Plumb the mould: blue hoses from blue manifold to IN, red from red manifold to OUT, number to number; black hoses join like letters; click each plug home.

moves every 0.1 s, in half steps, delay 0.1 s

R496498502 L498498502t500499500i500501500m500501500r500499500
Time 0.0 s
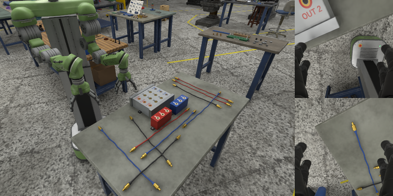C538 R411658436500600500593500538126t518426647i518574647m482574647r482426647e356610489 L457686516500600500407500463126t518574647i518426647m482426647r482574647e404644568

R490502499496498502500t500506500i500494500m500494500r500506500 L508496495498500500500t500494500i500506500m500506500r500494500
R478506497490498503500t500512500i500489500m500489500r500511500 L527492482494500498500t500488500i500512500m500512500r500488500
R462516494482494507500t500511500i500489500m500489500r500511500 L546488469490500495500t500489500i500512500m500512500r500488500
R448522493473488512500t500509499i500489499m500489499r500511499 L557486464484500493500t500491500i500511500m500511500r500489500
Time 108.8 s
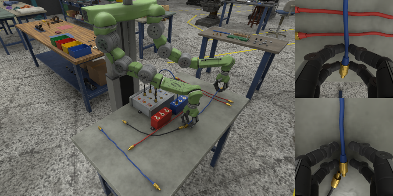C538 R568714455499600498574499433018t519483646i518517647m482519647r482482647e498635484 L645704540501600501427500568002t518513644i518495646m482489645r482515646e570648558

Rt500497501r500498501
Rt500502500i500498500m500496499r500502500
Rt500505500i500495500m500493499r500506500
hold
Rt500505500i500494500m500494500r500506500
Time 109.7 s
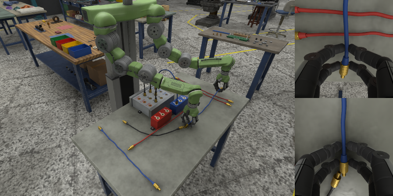C538 R568714455499600498574499433006t519490647i518512647m482516647r482484647e498635484 L645704540501600501427500568002t518513644i518495646m482489645r482515646e570648558

Rt500506500i500494500
Rt500507499i500493499r500501499
Rt500511495i500484493m500486495r500515494
R494510502t500529481i500459472m500461477r500540476
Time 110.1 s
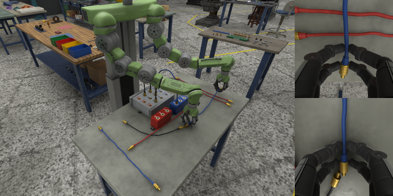C538 R568714455500600498574499433004t519491648i518511648m482516647r482484647e498635484 L645704540501600501427500568002t518513644i518495646m482489645r482515646e570648558

Rt500542465i500445447m500447454r500554453
Rt500546460i500443438m500444446r500556445
R492504501t500545460m500445446
R492490501i500443439 L496496498
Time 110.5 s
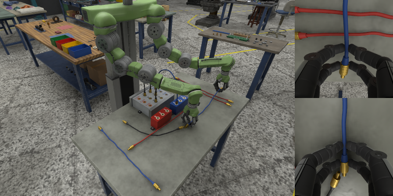C538 R568714455500600498574499433002t519492647i518511647m482514646r482488646e498635484 L645704540501600501427500568002t518513644i518495646m482489645r482515646e570648558

R494470500500500500500t500545461m500445447 L494490494
R507446492502500494500r500555446 L491476481498502502500
R515432483505498490500t500545462 L486464469494502506500
R532420472505498482500 L485454459487500511500
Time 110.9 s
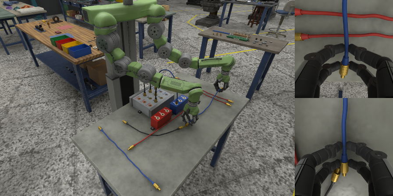C538 R569707454502600499574498433002t519492646i518510647m482513645r482487646e497632483 L645702537500600500427500568002t518513644i518495646m482489645r482515646e570646557

R543414461508498476500 L483450455481500517500
R549414455508498470500 L485448457477498519500
R553414453506498468500 L487450457475496520500
R551414457504498466500 L485450459474494522500
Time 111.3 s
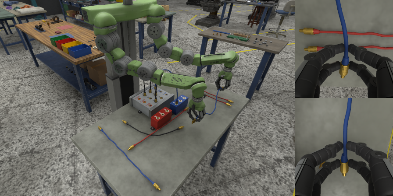C538 R578692447516599504574491434003t519492646i518510647m482513645r482487646e498627479 L642693529491599489427501568001t518513644i518495646m482489645r482515646e573640556

R549410459504498464500 L483446457472494522500
R547408461505498460500 L481444455473494520500
R543410461505500460500 L481444455473494518500
R539416462504500466500 L483448455475494516500
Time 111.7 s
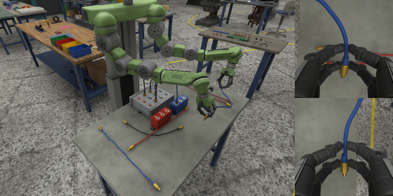C538 R590674439540591508571475434003t519492646i518510647m482513645r482487646e498622473 L639683519477593470424502565001t518513644i518495646m482489645r482515646e578630557

R536424466502500472500 L483450457479496513500
R532436472501500480500 L484460465487498509500
R525450480501500488500 L488468473494498504500
R513470489 L491482485
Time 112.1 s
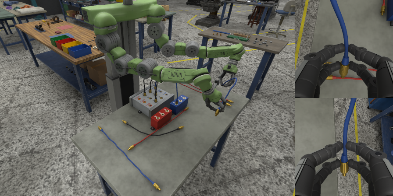C538 R599658431557581510565463434002t519492646i518510647m482513645r482487646e498617468 L636673509470585456421504562002t518513644i518495646m482489645r482515646e580624556

L492492493498500500500
hold
hold
hold
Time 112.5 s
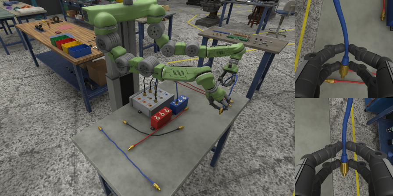C538 R601655430559580510564462434002t519492646i518510647m482513645r482487646e500614467 L636671507470584455421504561002t518513644i518495646m482489645r482515646e579623555

hold
hold
Le508510497 B498502497
B492506489
Le508510497 B484514477
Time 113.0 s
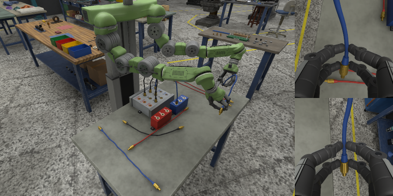C538 R600655429559580510564462433002t519492646i518510647m482513645r482487646e500614467 L635671507470584455421504562002t518513644i518495646m482489645r482515646e579623556

L494496506500500500500 B475522465
R493492512 B467529455
B460535446
B455541437
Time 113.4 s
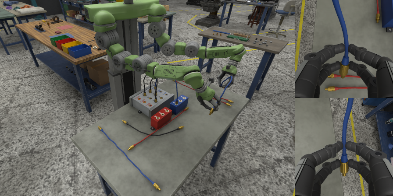C538 R586655430560580504556462427002t519492646i518510647m482513645r482487646e491614476 L629671503465584459428504570002t518513644i518495646m482489645r482515646e579624557

B452545431
B450547428
B450547428
B451547428
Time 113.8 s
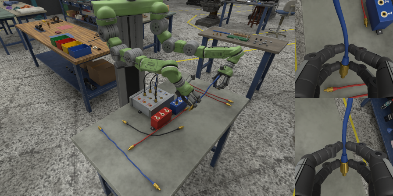C538 R558655437559580490538462416002t519492646i518510647m482513645r482487646e475614505 L616671498457584468446504584002t519513644i518495646m482489645r482515646e579624562

B453544431
B456540437
B460535444
B467530453
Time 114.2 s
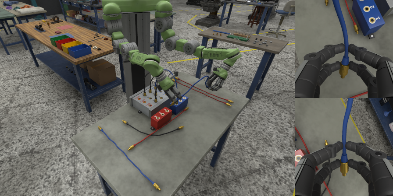C538 R538655446556580480524461411002t519492646i518510647m482513645r482487646e468614523 L606671496452584475461504592002t519513644i518495646m482489645r482515646e580624565

L496498500 B474523464
B482516476
B491507487
hold
